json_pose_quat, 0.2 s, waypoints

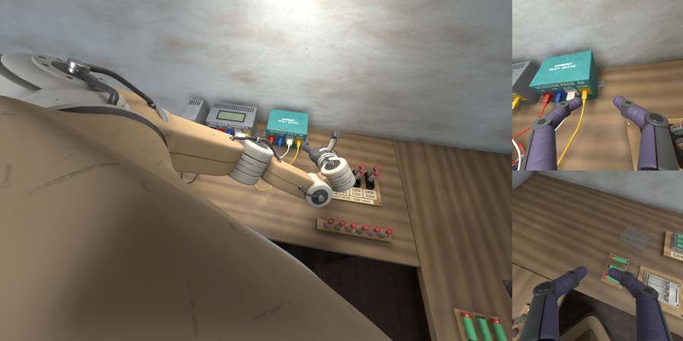R 425 -379 1017, 52 -37 -77, -58 -82 0, 31, tips 0 -24 146, 0 24 146. L 519 204 946, 60 57 -57, 59 -79 -16, 47, tips 0 32 146, 0 -32 146. Base. Head 45 60. Camera 62 46 1511, 35 36 -86, 71 -70 0
{"right": {"position": [0.425, -0.379, 1.017], "rotation": [0.103, 0.896, -0.284, 0.324], "gripper": 0.031, "thumb": [0.000, -0.024, 0.146], "index": [0.000, 0.024, 0.146]}, "left": {"position": [0.519, 0.204, 0.946], "rotation": [0.214, -0.850, -0.246, -0.415], "gripper": 0.047, "thumb": [0.000, 0.032, 0.146], "index": [0.000, -0.032, 0.146]}, "base": [0.000, 0.000, 0.000], "head": [0.791, 1.040]}

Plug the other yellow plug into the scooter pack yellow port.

{"done": true}
